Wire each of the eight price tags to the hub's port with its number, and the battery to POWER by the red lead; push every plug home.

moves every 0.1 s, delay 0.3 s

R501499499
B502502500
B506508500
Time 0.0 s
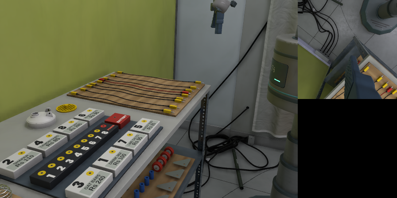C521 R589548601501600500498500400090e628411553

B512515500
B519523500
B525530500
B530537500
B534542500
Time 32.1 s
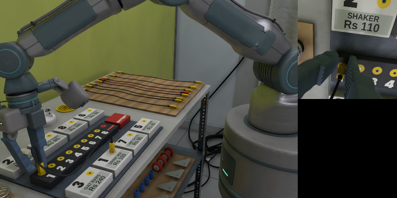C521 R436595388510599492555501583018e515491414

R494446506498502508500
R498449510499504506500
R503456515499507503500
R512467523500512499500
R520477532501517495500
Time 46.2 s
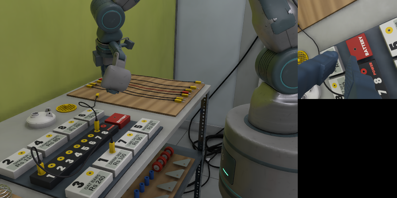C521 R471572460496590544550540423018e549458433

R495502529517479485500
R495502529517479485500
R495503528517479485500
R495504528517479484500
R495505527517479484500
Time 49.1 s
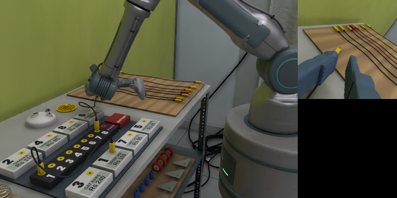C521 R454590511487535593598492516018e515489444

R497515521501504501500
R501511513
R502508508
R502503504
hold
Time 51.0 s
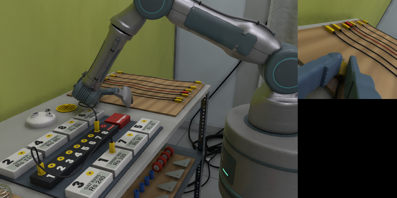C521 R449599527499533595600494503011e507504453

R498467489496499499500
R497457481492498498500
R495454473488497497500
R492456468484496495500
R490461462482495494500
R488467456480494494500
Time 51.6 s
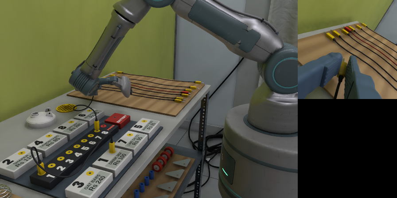C521 R448586522498540591599491506011e515489449

R486476450479494494500
R486486446479495494500
R486494443480495494500
R486498442480494494500
R486499442479494494500
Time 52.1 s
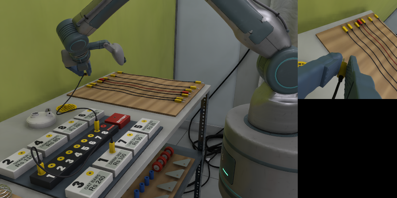C521 R441569500496569572597484520011e525476442

R487500442479495494500
R487500442479495494500
R487500442479494494500
R487500442478494493500
R487499441478495493500
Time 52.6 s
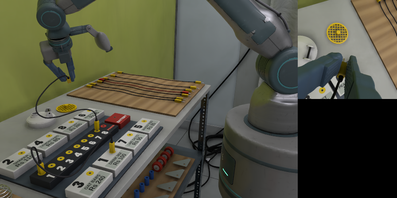C521 R433568469500591542592484535011e523478437

R487500442479495493500
R488500442479494494500
R488501442479495494500
R488503443480495494500
R489513447483496494500
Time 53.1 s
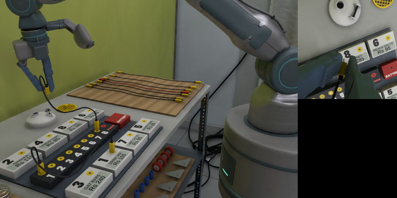C521 R426568438509599506586489550011e513490434

R491526454486497495500
R495534467489498496500
R499535483493499498500
R501526495
R502512500
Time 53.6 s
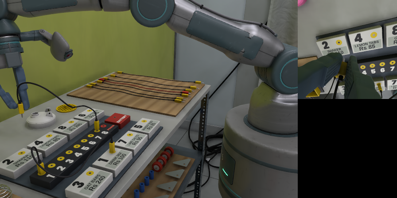C521 R419575411519596478581498559011e501513429

hold
hold
hold
hold
R503500501
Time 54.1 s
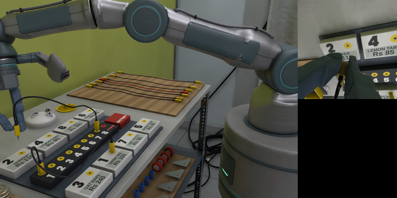C521 R418584408520594474580500559011e500515429

hold
R503499501
hold
hold
R502509502499500499500
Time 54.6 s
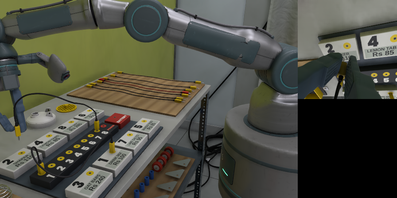C521 R418584408520594474580500559011e501515429

R501519503498500499500
R500521503498500499500
R501514502
R502510501
R502507500
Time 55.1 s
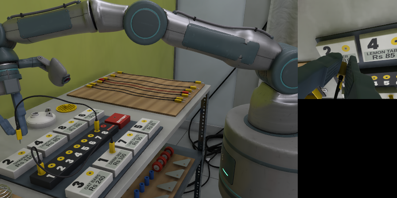C521 R418591409521594472580500559011e499519430

R502506500
R502506500
hold
hold
hold
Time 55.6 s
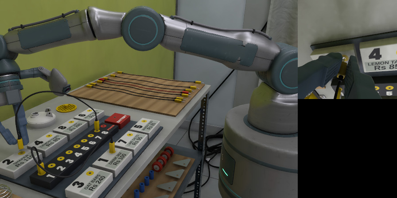C521 R418595409521594472580500559011e499521430

hold
hold
hold
hold
R503504501
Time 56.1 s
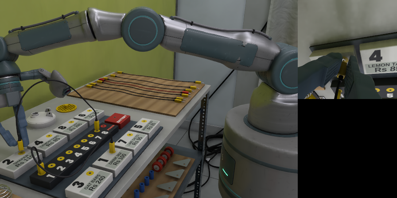C521 R418595409521594472580500559011e499521430

R503507501
R503507501502500501500
R503507501504500502500
R502508501508500505500
R501509502511500507500
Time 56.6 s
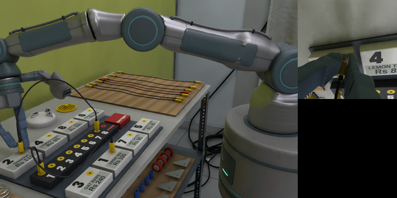C521 R418597409520594472580501559010e499520430

R501506503513500509500
R501507504513499509500
R501508503507499504500
R502508503500500499500
hold
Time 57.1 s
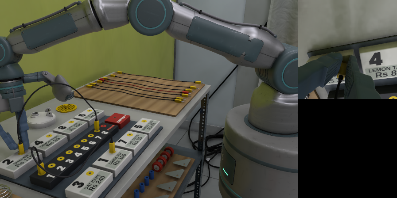C521 R417598409507599488580501559011e504508425

hold
R502508502
R502507502
R502504501
R502500501500500500510
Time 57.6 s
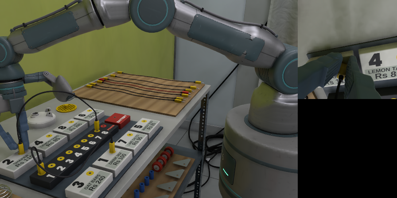C521 R417598410508599487580501559010e503509426

R502498500
hold
hold
R502497501
R500488503
R498477506
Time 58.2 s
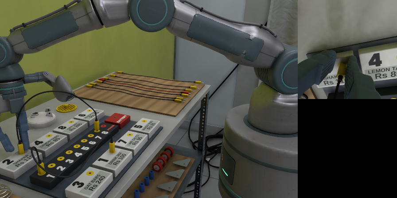C521 R417598410508599487581501559021e503508426

R497463508
R498455509
R503452512499501500500
R512455516499504500500
R526468522499508500500
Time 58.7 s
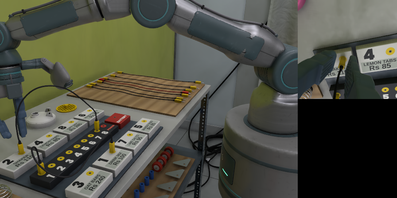C521 R416584412508599487581501559021e505505427

R540484526499512499500
R547495529498517499500
R548498529498521499500
R548499529498523498500
R547500528498523498500
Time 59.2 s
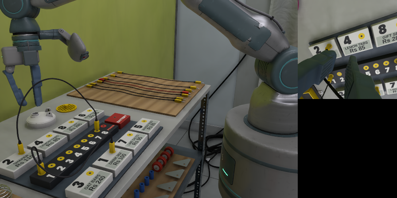C521 R431571424506598483590502544021e519482434

R547501528498523498500
R547503527498523498500
R543511523498521498500
R537522518498519498500
R523529507499515499500
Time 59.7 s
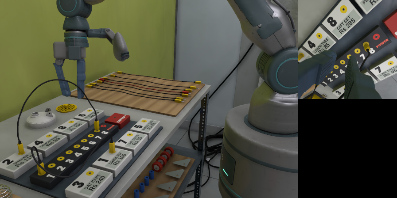C521 R456572439499598478600502502021e540464442

R508529498499511499500
R501518495500506499500
R500506497
hold
hold
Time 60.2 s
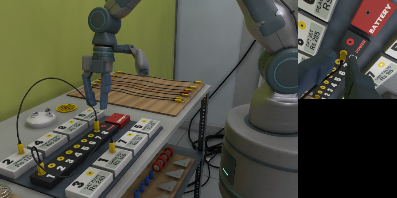C521 R465585442495597476597500477021e542463444

hold
R501499500
R501499500
R500499499
hold
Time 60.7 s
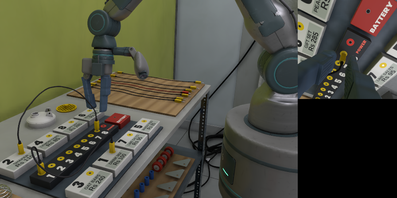C521 R466585442495597477597500477021e542463444

hold
R501498500
hold
R501503498
R500512493
R500518490
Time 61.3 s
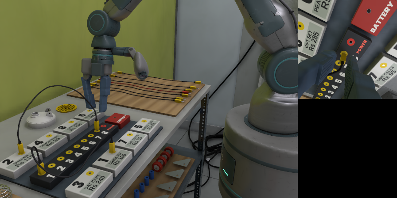C521 R465585442495597477597500477021e542463444

R500519491
R500516493499500501500
R501513495
R501509498
R501503499
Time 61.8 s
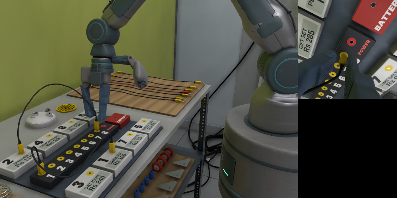C521 R465592438495597476597500477021e537466443

hold
hold
R501499500
hold
hold
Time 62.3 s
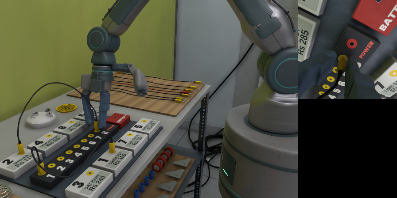C521 R465596437494597476597500477021e536467443

R500499500
R499499500500500500479
hold
hold
hold
R501497500
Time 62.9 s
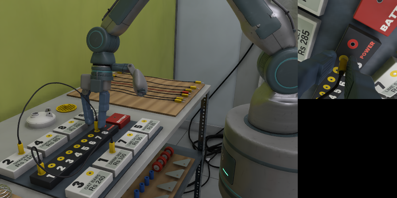C521 R464596438494597476597500477011e536467443

R500489498500501500500
R499480496500503500500
R498473492500508501500
R496474489500514500500
R494474485500520500500
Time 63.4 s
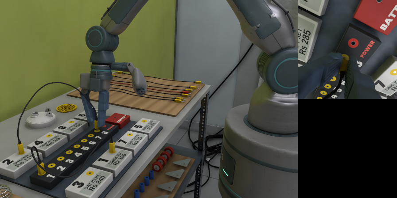C521 R464592437494597476597500475010e538466443

R492473482500524500500
R491474480500527500500
R491476479499529500500
R490479478499529500500
R490482477499528501500
